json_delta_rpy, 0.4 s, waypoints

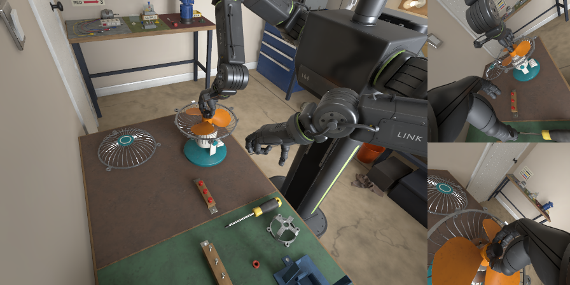R 448 -145 189, 0 0 -100, 10 -99 0, 23, tips 9 22 104, 21 58 105, 4 58 105, -8 36 47, -18 35 43. L 431 151 258, 0 0 -100, -50 87 0, 66, tips 13 0 105, 20 -78 106, 5 -78 105, -8 -34 56, -18 -33 50. Base. Camera 740 428 651, -36 -64 -68, -89 44 6

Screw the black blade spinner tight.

{"right": {"position": {"x": 0.0, "y": 0.2, "z": 0.2}, "rotation": {"roll": 0.0, "pitch": 0.1, "yaw": 0.0}, "grip": 0.43, "thumb": {"thumb_x": 2.9, "thumb_y": -6.3, "thumb_z": 1.0}, "index": {"index_x": -1.1, "index_y": 5.6, "index_z": 0.0}, "middle": {"middle_x": 1.0, "middle_y": 5.0, "middle_z": 0.0}, "ring": {"ring_x": 0.1, "ring_y": -1.6, "ring_z": 5.2}, "little": {"little_x": 0.0, "little_y": -2.2, "little_z": 4.2}}, "left": {"position": {"x": -0.1, "y": 0.0, "z": 0.0}, "thumb": {"thumb_x": -0.1, "thumb_y": -0.6, "thumb_z": 0.0}, "index": {"index_x": 0.0, "index_y": 0.4, "index_z": 0.0}, "ring": {"ring_x": 0.0, "ring_y": 0.0, "ring_z": 0.1}, "little": {"little_x": 0.2, "little_y": 0.0, "little_z": 0.0}}}
